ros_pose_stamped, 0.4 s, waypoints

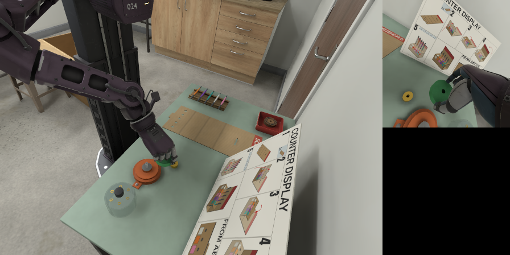R 458 -240 127, 1 11 -99, 100 -6 0, 32, tips 13 9 105, 12 69 105, 5 38 53, -9 35 47, -18 35 43. Base. Camera 697 -507 598, -37 61 -70, 79 60 10
pose: {position: {x: 0.4580, y: -0.2395, z: 0.1275}, orientation: {x: -0.726, y: -0.685, z: -0.038, w: 0.037}}
gripper: {position: 0.0316}
thumb: {thumb_x: 0.0127, thumb_y: 0.0092, thumb_z: 0.1046}
index: {index_x: 0.0125, index_y: 0.0692, index_z: 0.1055}
middle: {middle_x: 0.0051, middle_y: 0.0377, middle_z: 0.0532}
ring: {ring_x: -0.0087, ring_y: 0.0354, ring_z: 0.0469}
little: {little_x: -0.0184, little_y: 0.0352, little_z: 0.0429}
base: {forward: 0.0000, left: 0.0000, turn_left: 0.000}

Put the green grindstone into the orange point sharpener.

pose: {position: {x: 0.4579, y: -0.2394, z: 0.1278}, orientation: {x: -0.727, y: -0.685, z: -0.038, w: 0.037}}
gripper: {position: 0.0162}
thumb: {thumb_x: 0.0136, thumb_y: 0.0239, thumb_z: 0.1028}
index: {index_x: 0.0138, index_y: 0.0538, index_z: 0.1036}
middle: {middle_x: 0.0051, middle_y: 0.0377, middle_z: 0.0531}
ring: {ring_x: -0.0089, ring_y: 0.0356, ring_z: 0.0466}
little: {little_x: -0.0181, little_y: 0.0353, little_z: 0.0430}
base: {forward: 0.0000, left: 0.0000, turn_left: -0.026}
